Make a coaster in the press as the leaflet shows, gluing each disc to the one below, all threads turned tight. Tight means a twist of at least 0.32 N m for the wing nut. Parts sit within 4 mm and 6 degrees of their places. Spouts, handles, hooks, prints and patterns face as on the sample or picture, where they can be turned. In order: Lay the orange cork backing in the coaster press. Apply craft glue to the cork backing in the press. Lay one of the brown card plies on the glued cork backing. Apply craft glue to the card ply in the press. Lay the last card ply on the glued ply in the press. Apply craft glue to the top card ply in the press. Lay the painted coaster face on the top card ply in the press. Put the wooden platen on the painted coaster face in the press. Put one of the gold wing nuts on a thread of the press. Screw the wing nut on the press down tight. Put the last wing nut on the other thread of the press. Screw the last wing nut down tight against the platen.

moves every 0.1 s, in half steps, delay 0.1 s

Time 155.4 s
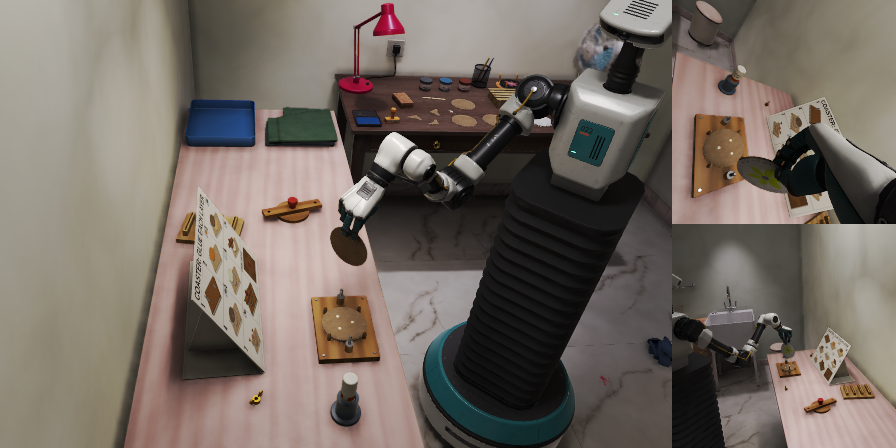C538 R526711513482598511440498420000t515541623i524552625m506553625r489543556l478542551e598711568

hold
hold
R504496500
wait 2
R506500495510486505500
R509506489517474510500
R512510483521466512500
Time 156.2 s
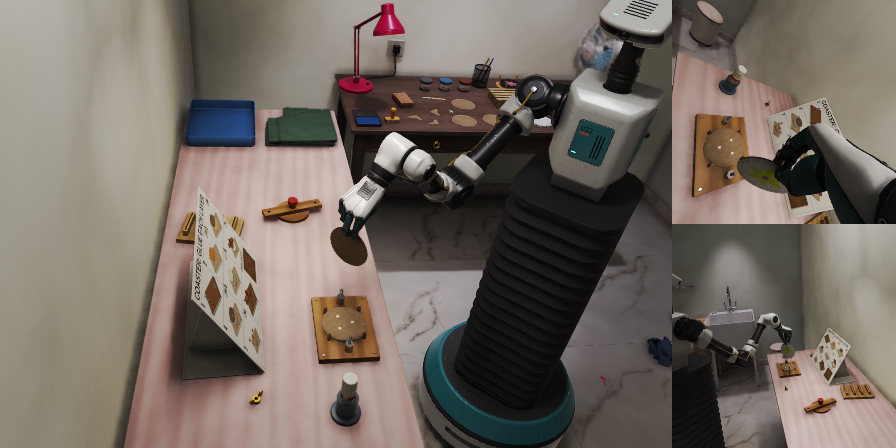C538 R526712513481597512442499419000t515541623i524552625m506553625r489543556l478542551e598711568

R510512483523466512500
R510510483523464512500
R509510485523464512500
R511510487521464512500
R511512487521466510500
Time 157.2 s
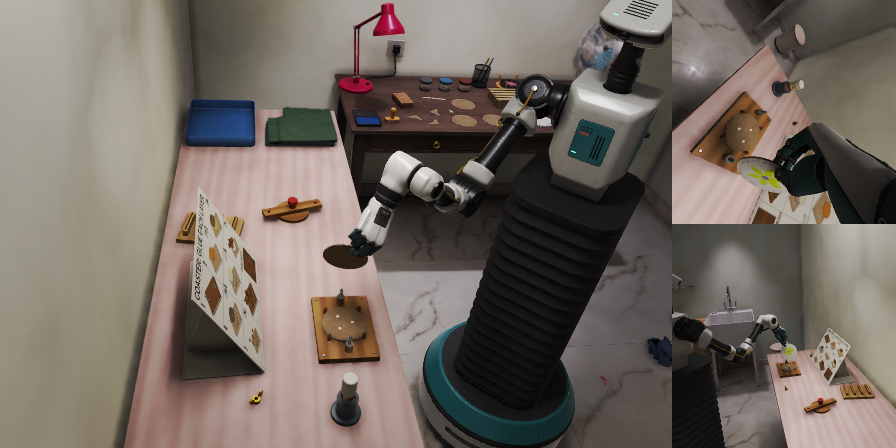C538 R529719506451584526494527404000t515541623i524552625m506553625r489543556l478542551e604710558

R511514487523466510500
R511514487523464510500
R511512489521464510500
R511514489521464510500
R511514491521466510500
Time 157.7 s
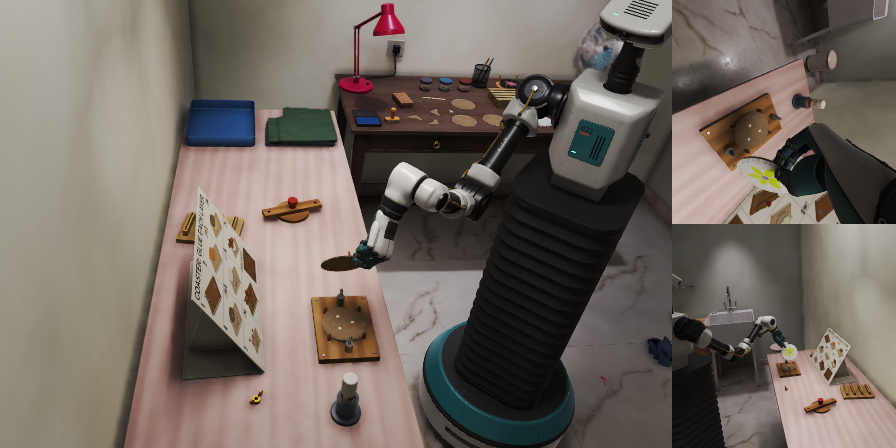C538 R530722503437574523519544413000t515541623i524552625m506553625r489543556l478542551e608710554

R509516491521466510500t504538477i494480489
R509516489521464510500
R511516491521464510500
R511516491523464508500
R511516493523466508500
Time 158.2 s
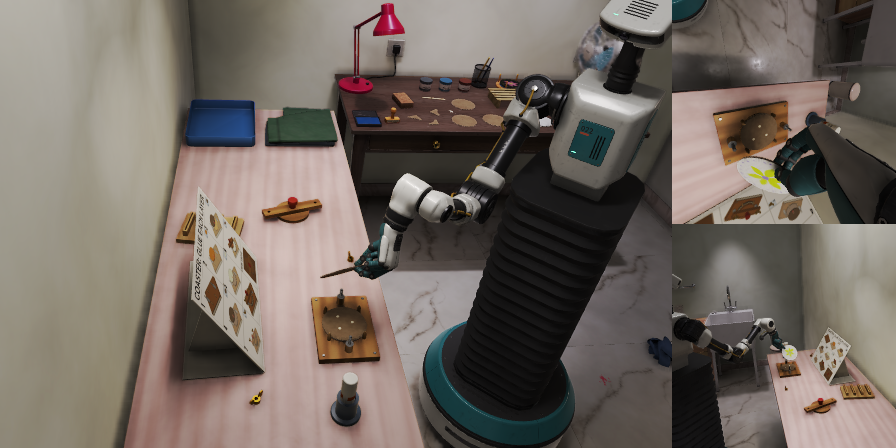C538 R532727500425564515539561431000t515541623i524552625m506553625r489543556l478542551e611711552

R511518491521464508500
R511518493521464508500
R510520495521464508500
R510520495521466508500
R510522495521464508500
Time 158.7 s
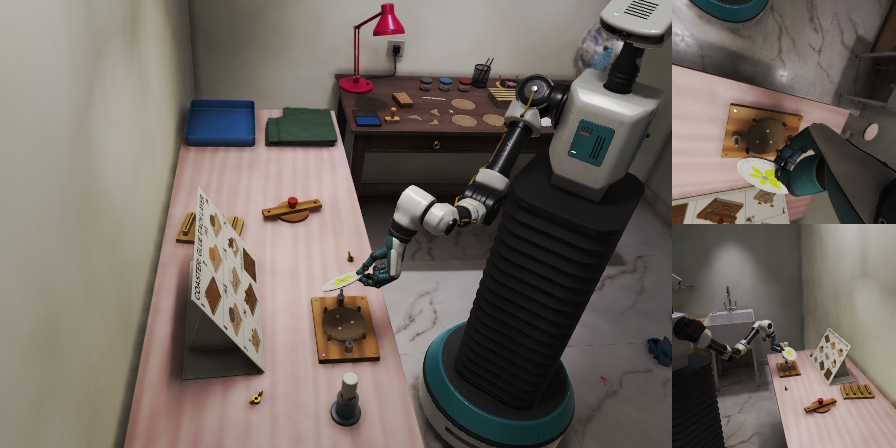C538 R533732497418558503551575458000t515541623i524552625m506553625r489543556l478542551e614711550

R512520495523464508500
R512522497523464508500
R512522499522466506500
R510524499522466506500
R512524501522466506500
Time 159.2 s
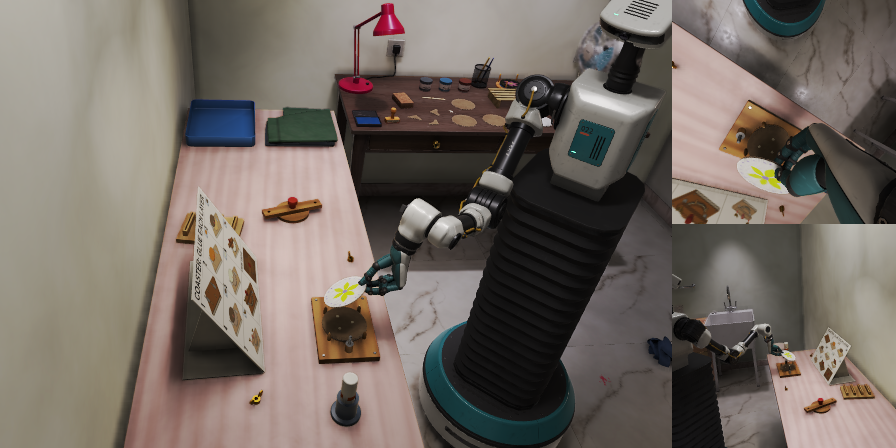C538 R535738496416553488554583489000t515541623i524552625m506553625r489543556l478542551e618713550

R512522501522468506500
R510514501516476503500
R506508499510486503500
hold
R504498500502498500500
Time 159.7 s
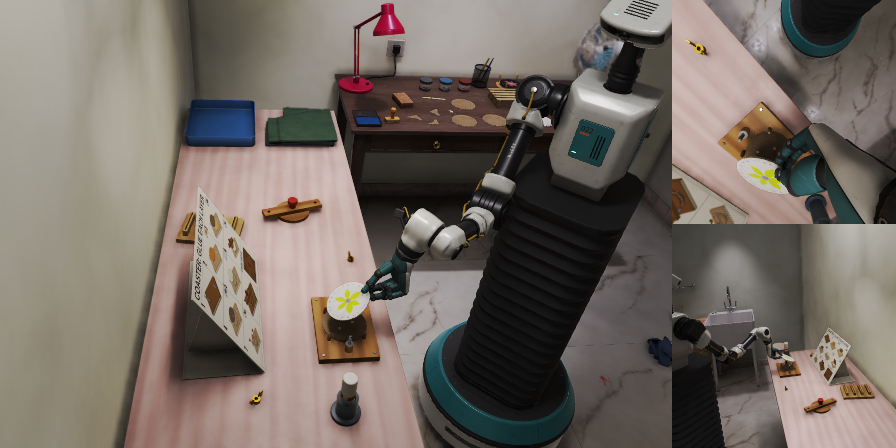C538 R537743496418553477551585514000t515541623i524552625m506553625r489543556l478542551e621714550

hold
hold
R502496500
R500500500
R498504500
R496512498500500498500
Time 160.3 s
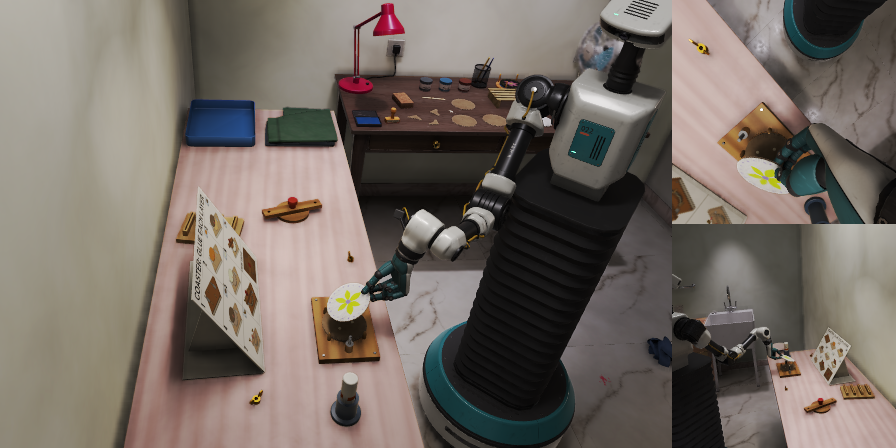C538 R537744495419553476551585515000t515541623i524552625m506553625r489543556l478542551e621714550

R494520497500500496500
R494524497500500496500
R494524497502500496500
R496524498
R498522500500500498500
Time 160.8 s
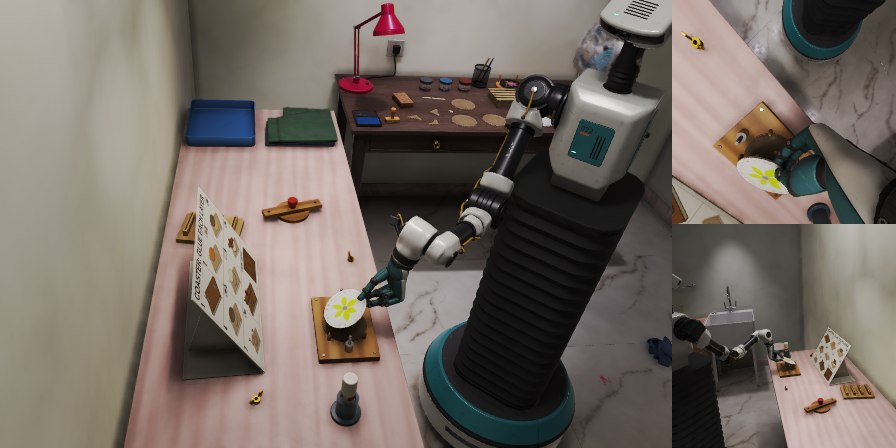C538 R535749495420555477553583516000t515541623i524552625m506553625r489543556l478542551e618713550

R502518500i495479488m498479486
R502510500
R504506500500500498500t502521491i497489495m499489494
R502504500502500496500t501500500i501500500m499500500
R502506500503500492500t500498500i501502500m500502500
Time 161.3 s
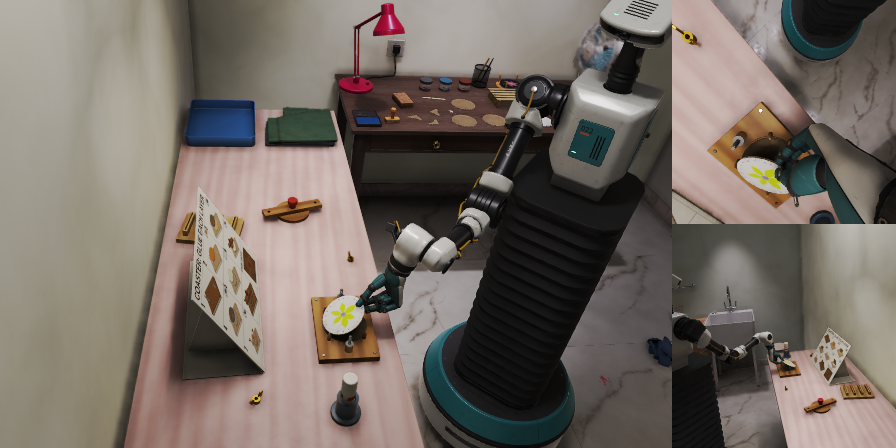C538 R535754495421557477554582516000t515541623i522553625m506553625r489543556l478542551e618713550

R502510500503500488500t500496500i501504500m500504500
R502512500503500486500t500493500i500508500m500508500r500499502l500499501
R502516500503500486500t500492500i500508500m500508500r501496503l501497503
R502518498503500486500t500494500i500505500m501506500r500499505l500499504
R504518500503500488500t500498500m501502500r500499504l501499503
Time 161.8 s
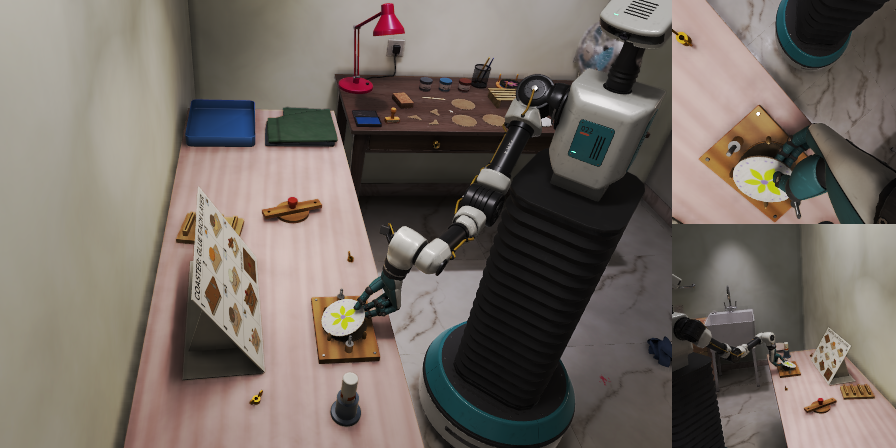C538 R535758495426564479562577518012t515534624i523560625m506560625r490542557l478541552e614709548

R504516500503500490500r500500507l500501504
R504514502503500492500r500499505l501499505
R504506502501500494500r500500504
R508500503r500500502
R512498503
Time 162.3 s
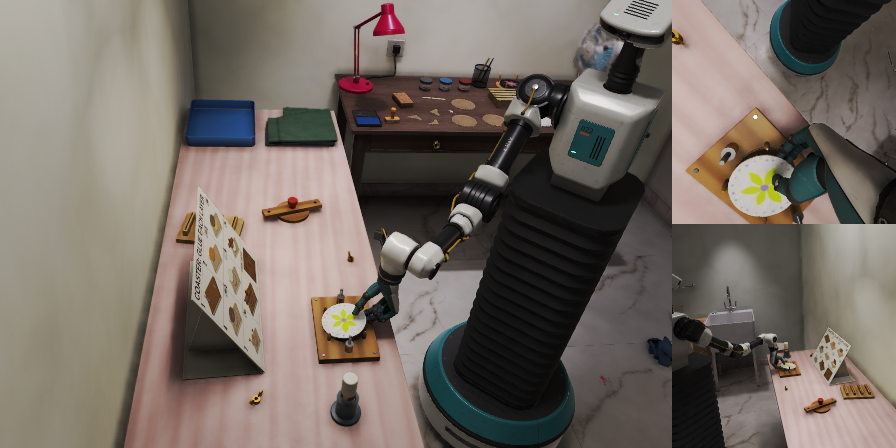C538 R535762495432570480568571519015t515532624i523562625m506561625r490540565l479539559e611706546

R518498504
R518498504
R518500504
R520496506
R522492506
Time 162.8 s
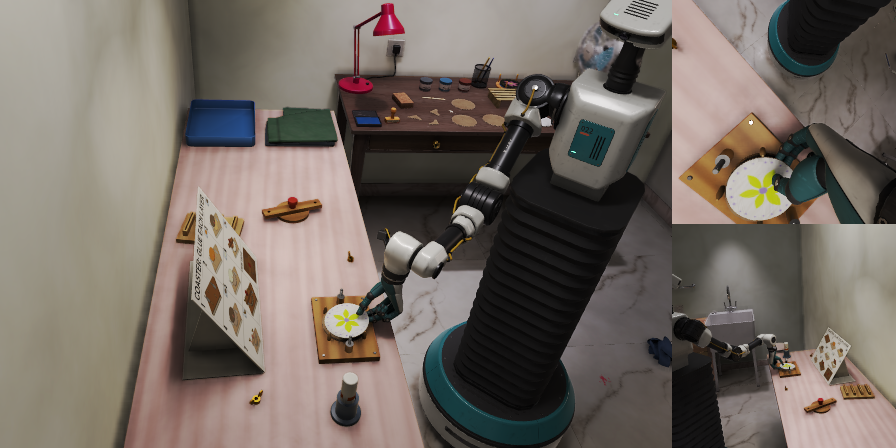C538 R538763496432571480568571519015t515532624i523562625m507562625r490540566l479539559e613709548

R524476506
R526456506
R526444506
R524446506
R516460505
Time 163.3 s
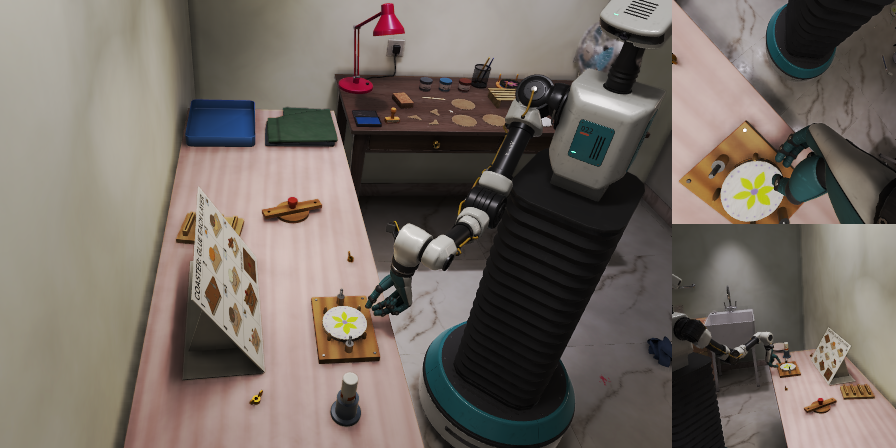C538 R544756497432571480568571519015t515532624i523562625m507562625r490540566l479539559e618713550

hold
R504492500
hold
hold
R502496504500504500500t500487500i500513500m500513500
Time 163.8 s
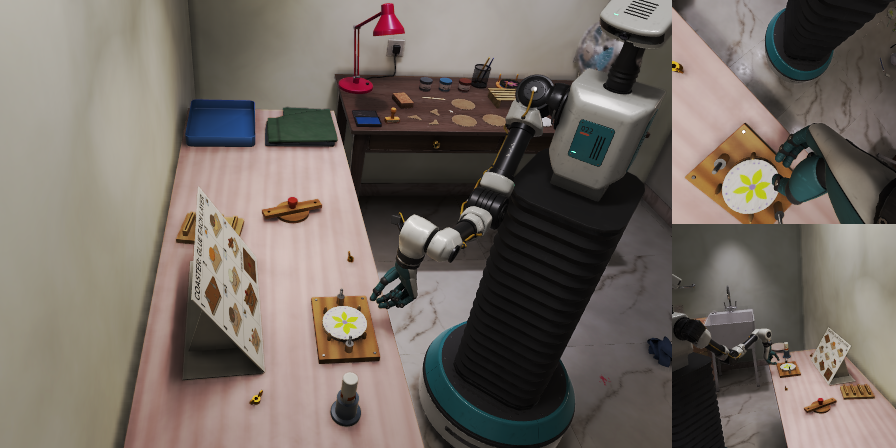C538 R545751498432571480568571519015t515532624i523562625m507562625r490540566l479539559e619713550

R499498510500508502500t500485500i500515500m500515500
R494500522498518502500
R489500531496526502500i500506500
R487500537496534502500
R487502539496536504500
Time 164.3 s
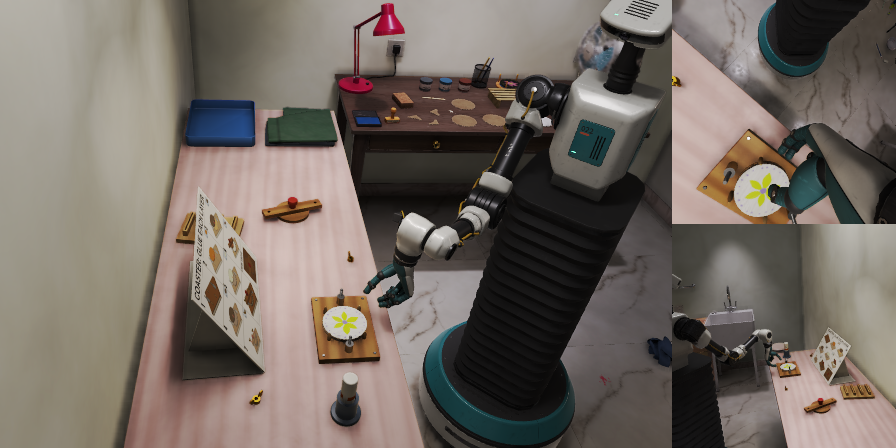C538 R543752502429570488569572509045t515517624i523577625m507577625r490540566l479539559e618714551

R488502541494536503500
R488500541494536503500
R486500541494536503500
R486502541496538504500
R486500541496536504500
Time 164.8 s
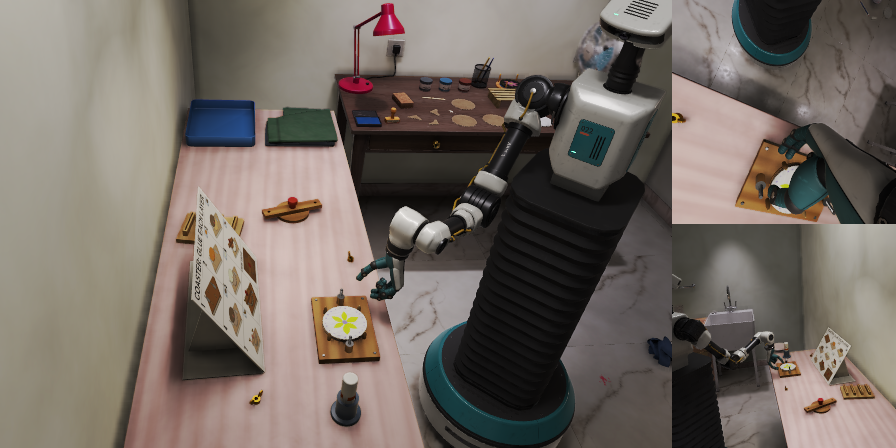C538 R539753513427568507566573484046t515516624i524577625m507577625r490540566l479539559e616717557

R488500541494536503500
R488500541494534503500
R489498537496532504500
R492496527496524504500
R497498516498516502500
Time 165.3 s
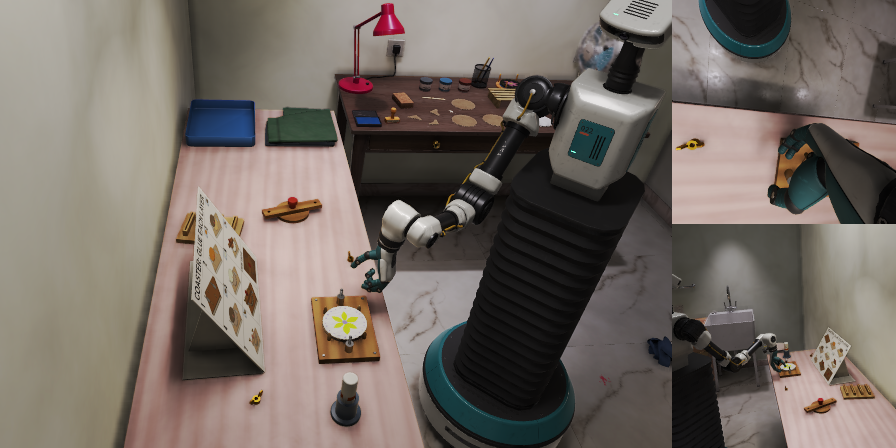C538 R536753523430566525556574463046t515516624i524577625m507577625r490540566l479539559e613720563

R501498508
hold
hold
hold
R500498504498504502500
R497498512498510502500
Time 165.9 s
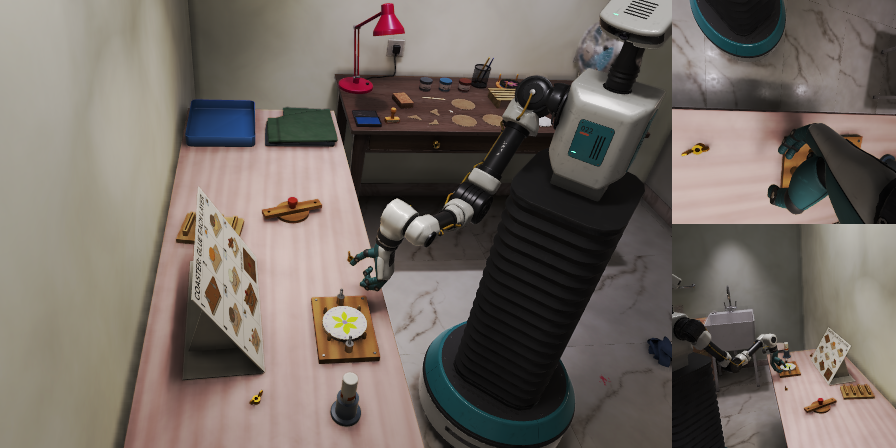C538 R535754525431566528554574460046t515516624i524577625m507577625r490540566l479539559e613720565

R494498524496520504500
R489498533496530504500
R486502541494538505500
R484502545492540505500
R486504545492540505500
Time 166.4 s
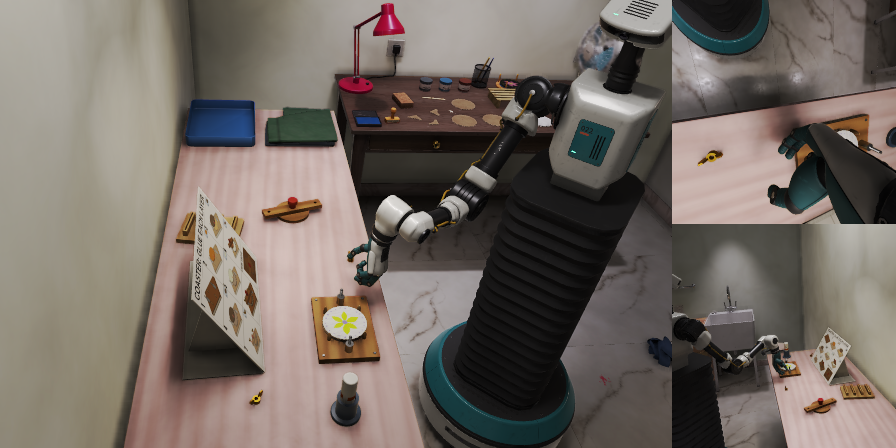C538 R532754532436566541541573446046t515516624i524577625m507577625r490540566l479539559e611721569

R484502545492540505500
R486504545491542507500
R484504545491542507500
R484504543491542507500
R482504541491540507500
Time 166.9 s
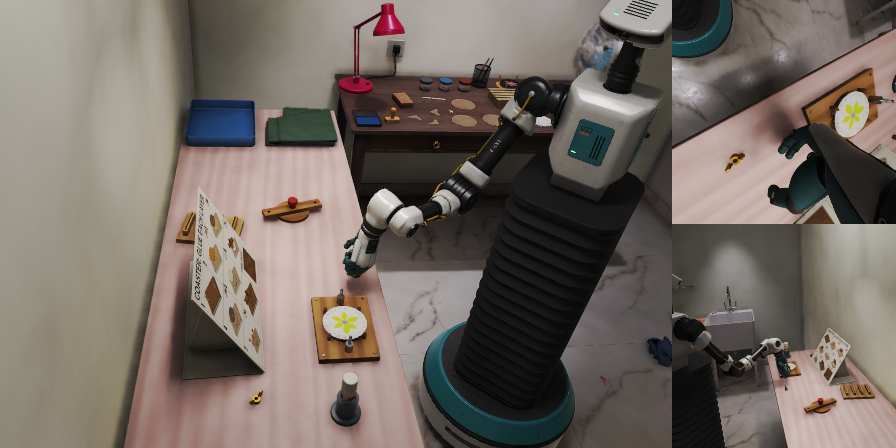C538 R528756544450566556515570430046t515516624i524577625m507577625r490540566l479539559e608722577

R482502541489540507500
R481502538489540509500
R479500538489540509500
R479502538489540509500
R479500536487540509500
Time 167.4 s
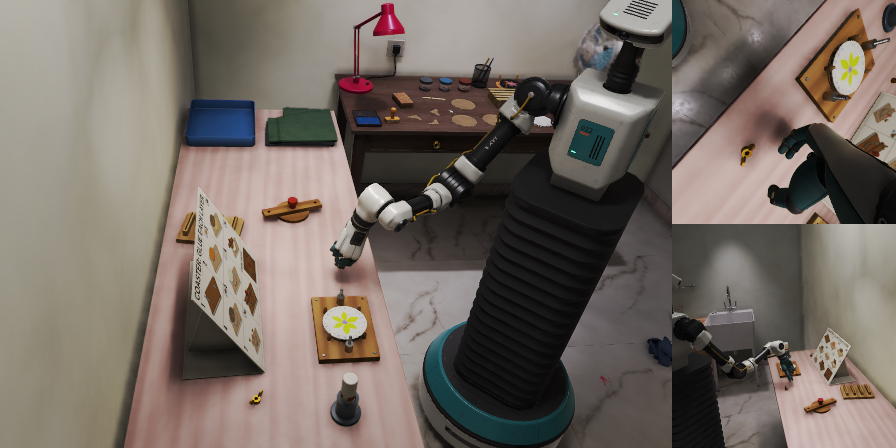C538 R523758553466569564485563424046t515516624i524577625m507577625r490540566l479539559e604721585

R479500536487538509500
R479500536487538509500
R477500538487540509500
R477500536487540509500
R477500536487540509500
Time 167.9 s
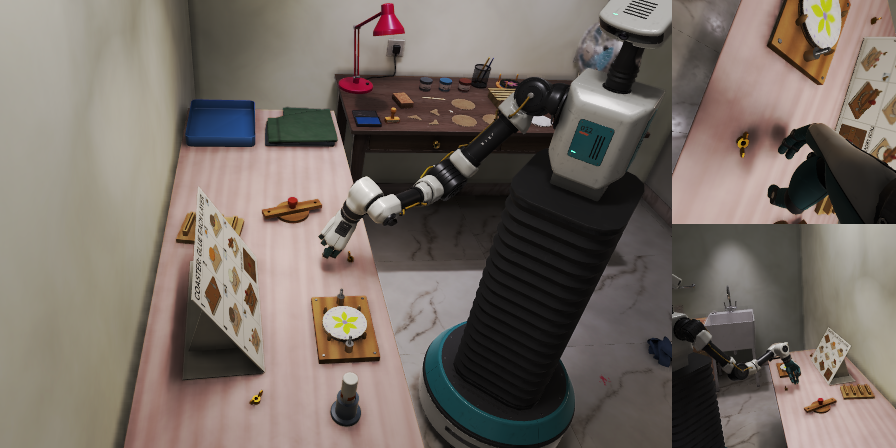C538 R518759562483574565456553428046t515516624i524577625m507577625r490540566l479539559e600720592

R477500536487538511500
R477498534487536511500
R486496523491524507500
hold
hold
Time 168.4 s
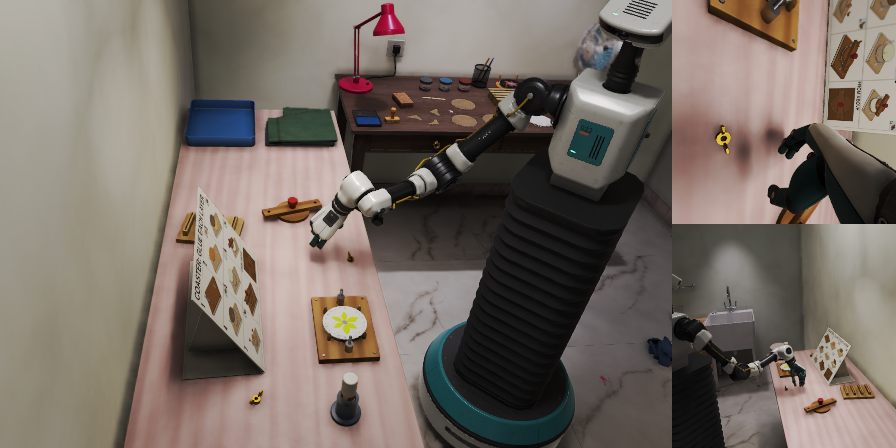C538 R513759569495580560434543438046t515516624i524577625m507577625r490540566l479539559e597717598

hold
R493498513496514504500
R481500529489528509500
R472502540487538511500
R474500540485538511500
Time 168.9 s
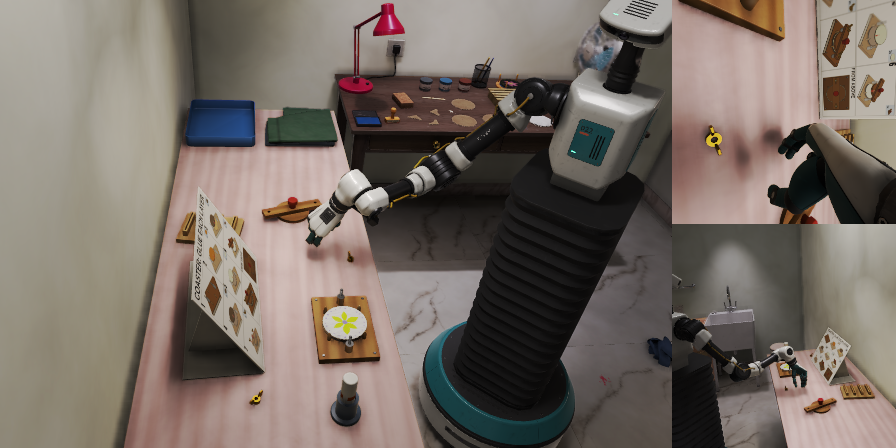C538 R511760573499582557426538445046t515516624i524577625m507577625r490540566l479539559e596717599

R475498538485538511500
R476496540485538513500
R474494540485538513500
R474490542485538513500
R474486540487538513500
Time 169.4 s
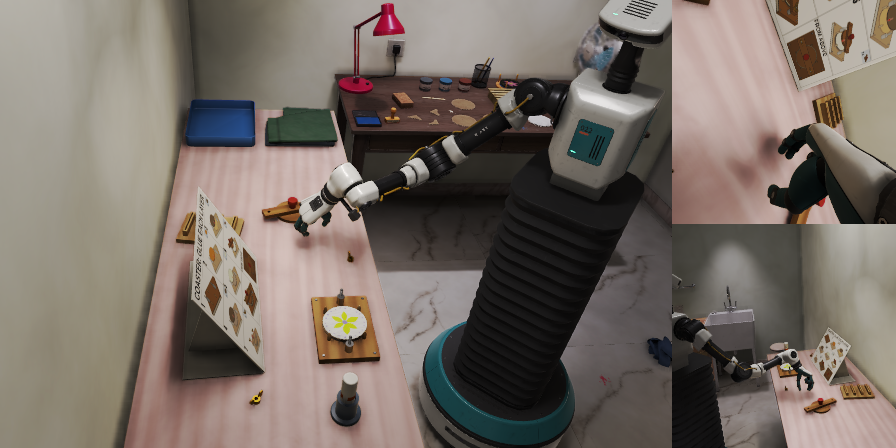C538 R504761582508589545408524468046t515516624i524577625m507577625r490540566l479539559e593714606

R474484542487536513500
R474480542487536513500
R474476544485538513500
R476474542485538515500
R476474544485538515500
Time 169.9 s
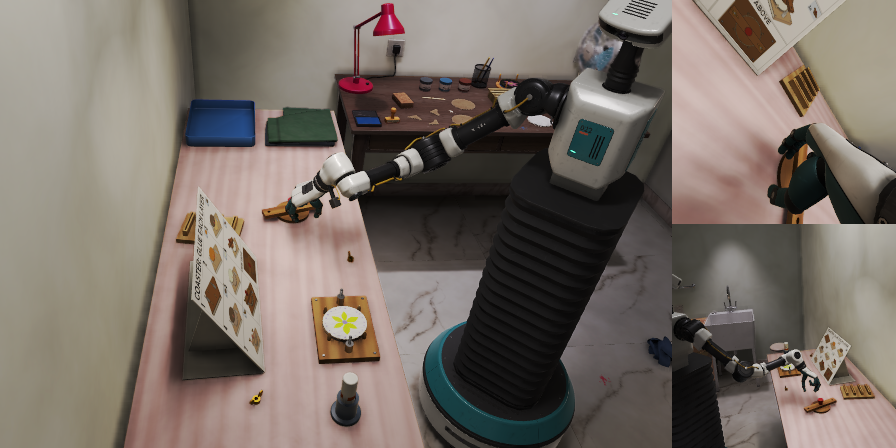C538 R497757591510595530401512497046t515516624i524577625m507577625r490540566l479539559e590710611

R478476546487538513500
R478478548487538513500
R482482547487538513500
R484484549485538513500
R486492551485536511500
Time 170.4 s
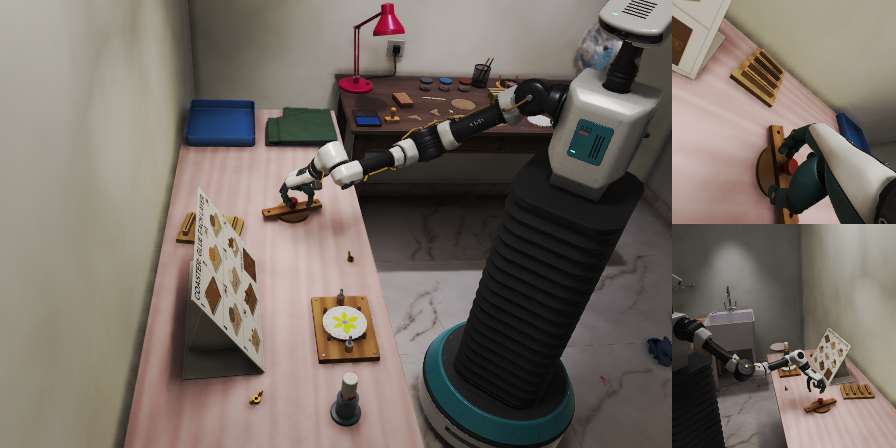C538 R490753602506599515404502528046t515516624i524577625m507577625r490540566l479539559e587705617

R490498551485538511500
R492504549487536509500
R494504544487534509500
R497502534492524505500
R500500522494516503500
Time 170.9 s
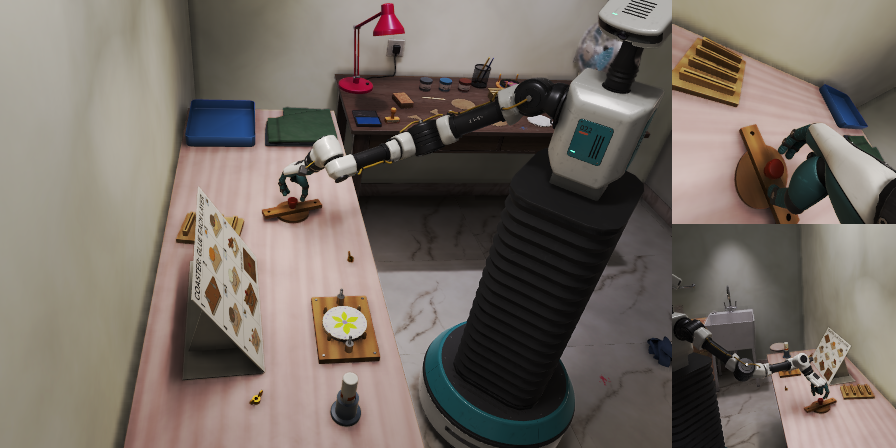C538 R487754613501600502417500555046t515516624i524577625m507577625r490540566l479539559e586702621

R501498510498508502500
hold
R504496498
hold
hold
R502500498
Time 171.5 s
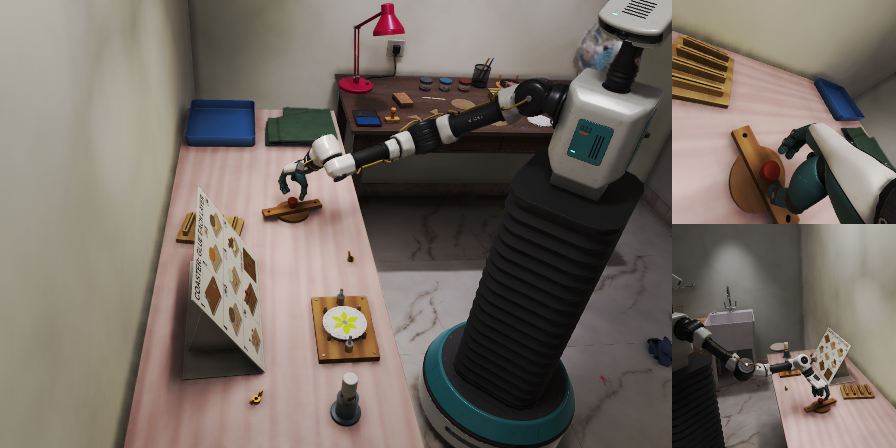C538 R486754615500600500419500559046t515516624i524577625m507577625r490540566l479539559e586701622

R502504496
R503512494
R503518494
R503522494
R502522496
